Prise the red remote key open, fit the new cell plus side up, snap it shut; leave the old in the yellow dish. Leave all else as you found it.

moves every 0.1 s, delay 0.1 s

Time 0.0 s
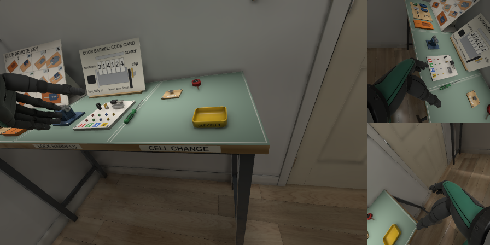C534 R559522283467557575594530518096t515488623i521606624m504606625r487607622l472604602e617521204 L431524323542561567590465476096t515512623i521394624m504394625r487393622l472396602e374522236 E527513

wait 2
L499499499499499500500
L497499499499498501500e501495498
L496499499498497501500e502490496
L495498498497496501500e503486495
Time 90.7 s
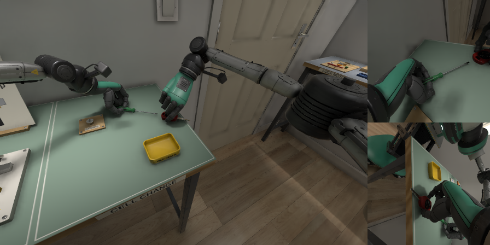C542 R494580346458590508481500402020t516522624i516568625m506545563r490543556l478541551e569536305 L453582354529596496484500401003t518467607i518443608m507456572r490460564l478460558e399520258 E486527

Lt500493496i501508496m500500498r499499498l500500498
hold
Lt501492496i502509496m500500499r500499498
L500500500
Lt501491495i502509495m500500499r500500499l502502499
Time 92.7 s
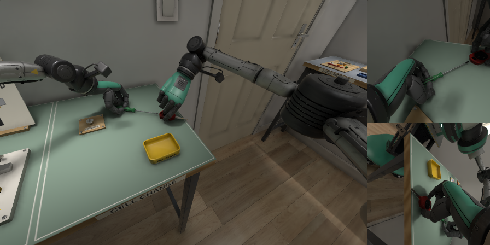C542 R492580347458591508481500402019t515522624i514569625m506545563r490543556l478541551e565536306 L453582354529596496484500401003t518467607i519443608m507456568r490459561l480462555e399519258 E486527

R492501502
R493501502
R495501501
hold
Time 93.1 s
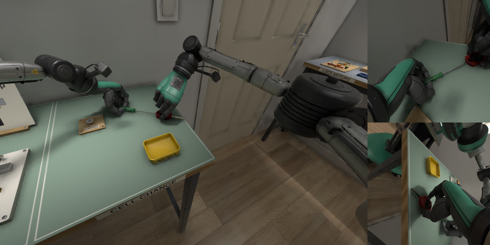C542 R489580348458591508481500402019t515522624i514569625m506545563r490543556l478541551e562536306 L453582354529596496484500401003t518467607i519443608m507456568r490459561l480462555e399519258 E486527

hold
hold
R499501501 L501495500500500504500
L502491500501500508500
L503487500502500510500
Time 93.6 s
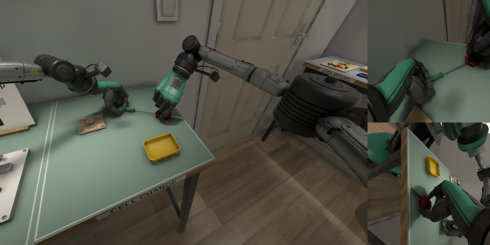C542 R489580348458591508481500402019t515522624i514569625m506545563r490543556l478541551e562536306 L453581354526597496484500401003t518467607i519443608m507456568r490459561l480462555e400517258 E486527

L504488500502500511500e506489501
L504488500501500511500e504498502
L504489499501500511500e502505504
L505487500501500510500e501509504
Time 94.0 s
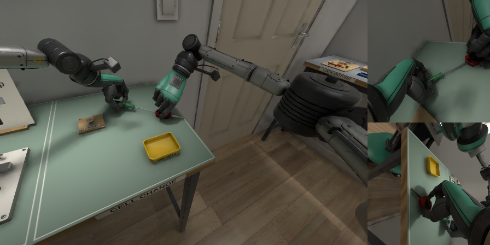C542 R489579348458591508481500402019t516522624i514569625m506545563r490543556l478541551e562536306 L453575354510600498484500401003t518467607i519443608m507456568r490459561l480462555e402515259 E486527

R499502500 L506490499501500510500e501517507
L507488500502501510500e500523507
R499502500t500522494 L506490498502501510500e500531508
L502493498501500507500e500523505
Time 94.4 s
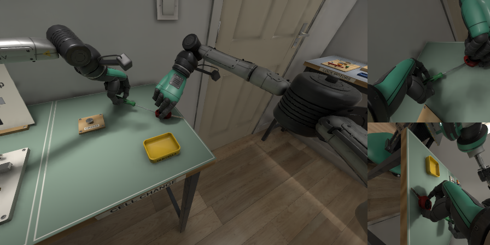C542 R489579347458590508481500402020t515522624i514569625m506545563r490543556l478541551e562536306 L455571354497600500484500401003t518467607i519443608m507456568r490459561l480462555e401523261 E486527

hold
hold
hold
hold
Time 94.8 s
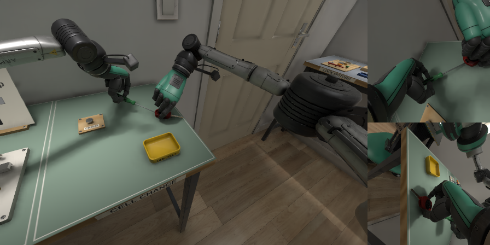C542 R489579347458590508481500402019t513522624i514569625m506545563r490543556l478541551e562536306 L455570353493600501484499401003t518467607i519443608m507456568r490459561l480462555e402526262 E486527

hold
L492496502e498494497
L483493502e495488493
R500500500 L471490498500498499500e488484485
R500500500500501500500 L464489490500496497500e482481477
